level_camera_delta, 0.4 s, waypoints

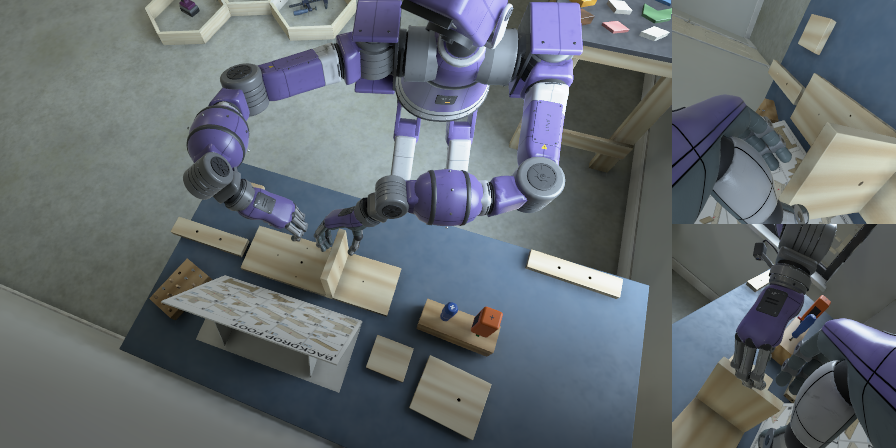R -182 867 396, 1 100 -2, 97 -1 -24, 44, tips 15 17 125, 22 76 125, 4 76 125, -12 77 122. L -67 982 385, -16 88 -46, 90 -6 -43, 43, tips 15 -18 124, 21 -76 125, 4 -76 125, -13 -77 122. Base. Camera 1194, -7 91 41, 100 8 0

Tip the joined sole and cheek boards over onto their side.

R500500500500500500499t500500500i500500500m500500500r500500500 L485503502498501501499t500500500i500500500m500500500r500500500 B500500500
